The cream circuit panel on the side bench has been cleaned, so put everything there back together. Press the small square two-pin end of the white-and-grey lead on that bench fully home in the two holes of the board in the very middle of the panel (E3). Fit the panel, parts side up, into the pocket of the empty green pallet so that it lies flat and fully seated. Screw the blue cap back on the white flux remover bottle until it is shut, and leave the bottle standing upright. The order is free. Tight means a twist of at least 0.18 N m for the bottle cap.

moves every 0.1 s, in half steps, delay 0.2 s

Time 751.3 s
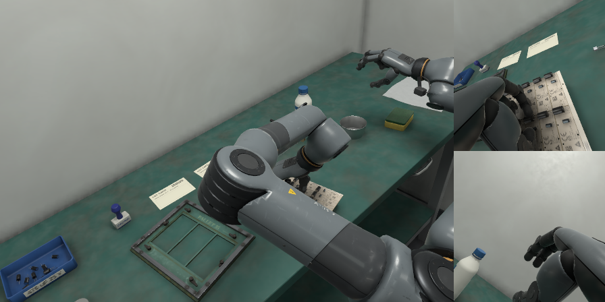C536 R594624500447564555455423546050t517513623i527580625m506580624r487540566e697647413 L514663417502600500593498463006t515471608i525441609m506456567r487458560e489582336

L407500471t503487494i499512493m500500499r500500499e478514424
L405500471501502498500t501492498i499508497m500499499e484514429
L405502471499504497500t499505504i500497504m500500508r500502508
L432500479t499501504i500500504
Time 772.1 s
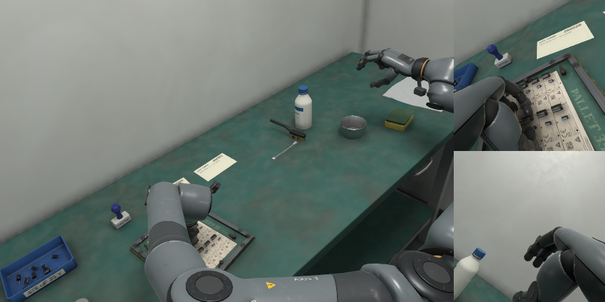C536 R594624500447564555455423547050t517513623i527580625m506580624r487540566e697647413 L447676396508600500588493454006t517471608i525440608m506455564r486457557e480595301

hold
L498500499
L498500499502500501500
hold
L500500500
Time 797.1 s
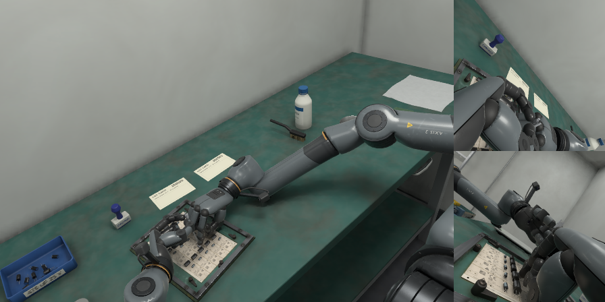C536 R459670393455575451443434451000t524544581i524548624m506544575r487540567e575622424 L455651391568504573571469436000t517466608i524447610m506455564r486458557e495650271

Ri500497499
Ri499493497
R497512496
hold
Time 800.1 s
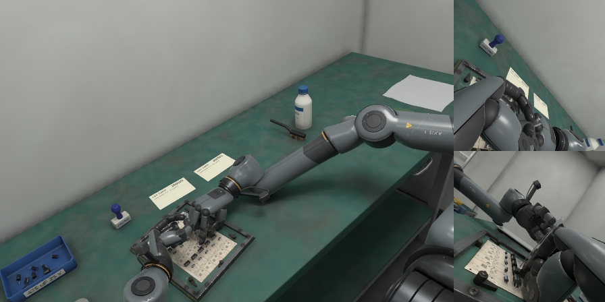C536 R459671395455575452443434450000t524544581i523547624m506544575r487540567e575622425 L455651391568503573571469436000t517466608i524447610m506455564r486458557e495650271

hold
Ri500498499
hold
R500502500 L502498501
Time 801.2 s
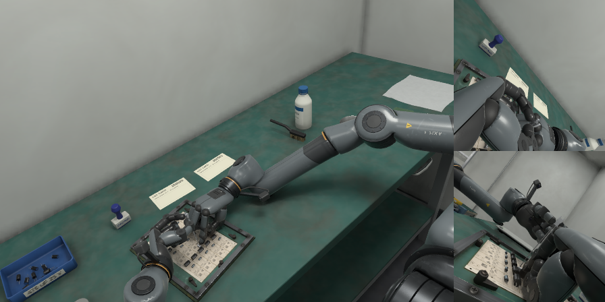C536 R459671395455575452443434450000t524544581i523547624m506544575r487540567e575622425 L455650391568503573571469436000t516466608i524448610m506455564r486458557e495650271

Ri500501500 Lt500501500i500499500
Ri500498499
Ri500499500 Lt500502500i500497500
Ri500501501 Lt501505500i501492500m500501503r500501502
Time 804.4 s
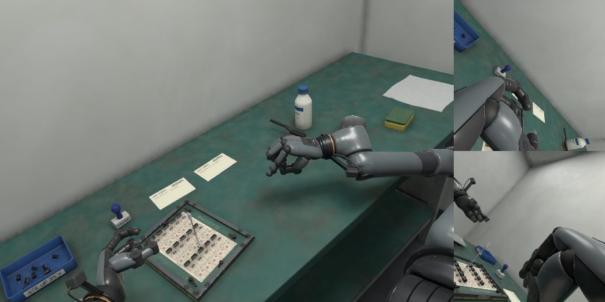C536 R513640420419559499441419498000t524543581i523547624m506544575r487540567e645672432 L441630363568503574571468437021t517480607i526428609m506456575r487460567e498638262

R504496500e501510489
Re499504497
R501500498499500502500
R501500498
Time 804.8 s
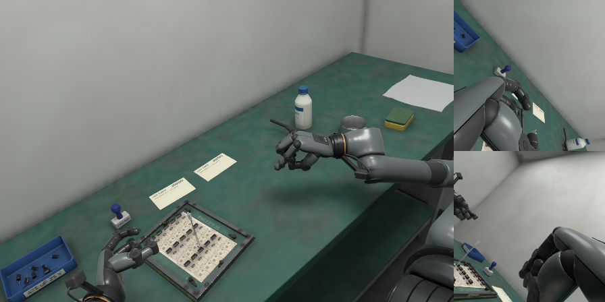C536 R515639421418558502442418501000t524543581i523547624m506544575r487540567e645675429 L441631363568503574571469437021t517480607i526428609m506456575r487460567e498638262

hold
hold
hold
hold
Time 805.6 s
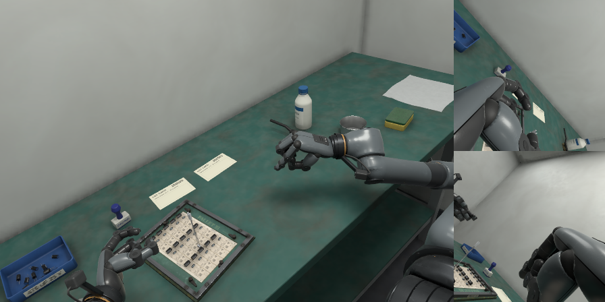C536 R515639420418557502443418502000t524543581i523547624m506544575r487540567e645675428 L441631363568503574571468437021t517480607i526428609m506456575r487460567e498638262

hold
hold
hold
hold
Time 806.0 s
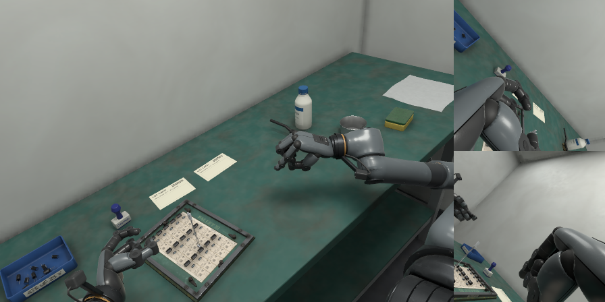C536 R515639420418557502443418502000t524543581i523547624m506544575r487540567e645675428 L441631363568503574571468437021t517480607i526428609m506456575r487460567e498638262

done
